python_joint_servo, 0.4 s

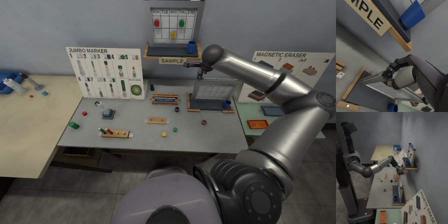R joints 110 67 77 108 -116 -78 71, 534 -272 1006, 0 0 -100, 89 -46 0, 18, tips 13 23 104, 20 54 105, 5 54 105, -9 34 53. Torso joints 755. Base. Head -12 59. Camera 117 -16 1413, 51 -10 -86, -20 -98 0
arm.servo_j([1.912, 1.163, 1.337, 1.882, -2.027, -1.369, 1.235])
arm.gripper.move(0.018)
arm.move_thumb(0.013, 0.023, 0.104)
arm.move_index(0.020, 0.054, 0.105)
arm.move_middle(0.005, 0.054, 0.105)
arm.move_ring(-0.009, 0.034, 0.053)
torso.move(0.755)
base.move(0.000, 0.000, 0.000)
head.move(-0.206, 1.028)

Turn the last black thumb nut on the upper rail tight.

arm.servo_j([1.883, 0.986, 1.351, 1.768, -2.032, -1.703, 1.738])
arm.gripper.move(0.003)
arm.move_thumb(0.015, 0.045, 0.096)
arm.move_index(0.019, 0.043, 0.102)
arm.move_middle(0.005, 0.042, 0.099)
arm.move_ring(-0.009, 0.034, 0.049)
